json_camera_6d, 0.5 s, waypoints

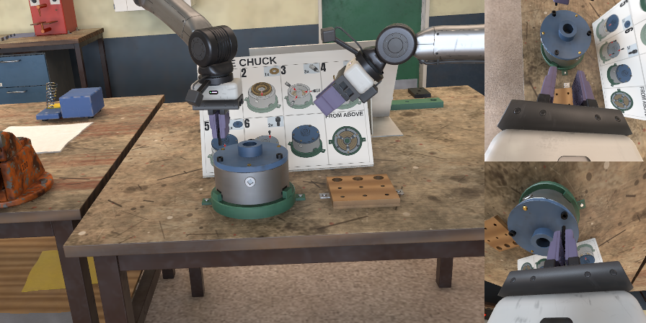R -45 -65 1139, 7 94 35, -98 0 21, 5. L 165 -117 1094, -70 59 41, 24 -35 91, 30. Base. Camera 499, -7 -94 -34
{"right": {"position": [-0.045, -0.065, 1.139], "rotation": [-0.201, 0.354, -0.913, -0.977, -0.003, 0.214], "gripper": 0.005}, "left": {"position": [0.165, -0.117, 1.094], "rotation": [-0.676, -0.729, -0.103, 0.236, -0.348, 0.907], "gripper": 0.030}, "base": [0.000, 0.000, 0.000]}

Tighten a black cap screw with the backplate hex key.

{"right": {"position": [-0.047, -0.052, 1.138], "rotation": [-0.207, 0.353, -0.912, -0.976, -0.006, 0.219], "gripper": 0.000}, "left": {"position": [0.165, -0.117, 1.094], "rotation": [-0.676, -0.730, -0.103, 0.237, -0.348, 0.907], "gripper": 0.030}, "base": [0.000, 0.000, 0.000]}
